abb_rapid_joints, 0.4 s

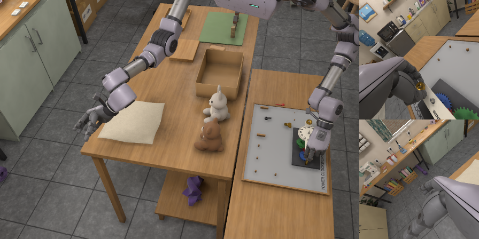R joints 48 -1 53 140 68 -34, 774 -276 354, 87 -8 -49, -31 -86 -40, 96, tips 15 -12 123, 26 105 124, 5 106 125, -16 106 122, -40 102 103. L joints -44 31 100 6 -18 27, 228 434 91, 3 0 -100, -100 -6 -3, 18, tips 16 -30 124, 22 -63 125, 5 -63 125, -12 -43 56, -28 -40 51. Torso joints 675. Base. Camera 1211 526 1305, -53 -41 -74, -56 83 -6
T_ROB_R: MoveAbsJ [48.1,-1.3,53.0,139.7,68.5,-34.2], vmax, fine, tool0;
T_ROB_R: g_MoveTo 96.0;
T_ROB_R: Set_thumb [15.0,-12.1,123.1];
T_ROB_R: Set_index [25.9,105.4,124.4];
T_ROB_R: Set_middle [5.0,106.3,125.3];
T_ROB_R: Set_ring [-16.1,106.2,121.7];
T_ROB_R: Set_little [-39.7,102.0,103.2];
T_ROB_L: MoveAbsJ [-43.6,30.6,100.3,6.3,-17.9,27.1], vmax, fine, tool0;
T_ROB_L: g_MoveTo 17.9;
T_ROB_L: Set_thumb [15.9,-30.1,124.0];
T_ROB_L: Set_index [21.8,-62.5,125.5];
T_ROB_L: Set_middle [5.0,-63.3,124.9];
T_ROB_L: Set_ring [-11.7,-42.5,56.0];
T_ROB_L: Set_little [-27.8,-40.4,50.6];
Set_torso [675.0];
Set_base [0.0,0.0,0.0];

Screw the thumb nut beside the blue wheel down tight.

T_ROB_R: MoveAbsJ [48.1,-1.4,53.0,139.6,68.5,-34.2], vmax, fine, tool0;
T_ROB_R: Set_thumb [15.0,-12.0,123.1];
T_ROB_L: MoveAbsJ [-42.9,44.8,102.2,65.2,-20.6,-36.5], vmax, fine, tool0;
T_ROB_L: g_MoveTo 3.1;
T_ROB_L: Set_thumb [16.0,-45.7,119.1];
T_ROB_L: Set_index [20.9,-54.2,123.0];
T_ROB_L: Set_middle [5.0,-55.8,121.9];
T_ROB_L: Set_ring [-11.6,-42.6,55.9];
T_ROB_L: Set_little [-27.4,-39.6,51.2];
